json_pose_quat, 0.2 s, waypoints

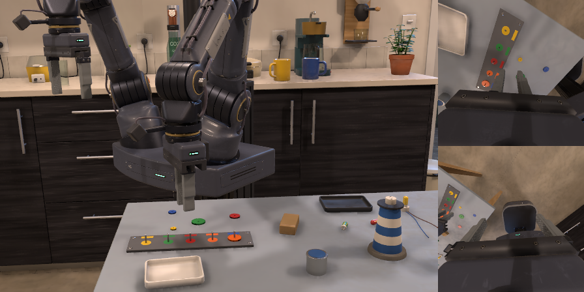R 437 89 253, 0 0 -100, 0 -100 0, 110. L 402 398 64, 0 0 -100, -42 -91 0, 26. Camera 943 979 374, -72 -65 -25, -67 74 -2
{"right": {"position": [0.437, 0.089, 0.253], "rotation": [0.001, 1.000, 0.000, -0.001], "gripper": 0.110}, "left": {"position": [0.402, 0.398, 0.064], "rotation": [0.001, -0.977, 0.215, 0.000], "gripper": 0.026}}

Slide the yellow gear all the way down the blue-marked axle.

{"right": {"rotation": [0.000, 1.000, 0.000, -0.001]}, "left": {"position": [0.410, 0.369, 0.039], "rotation": [0.000, -0.976, 0.216, -0.002]}}
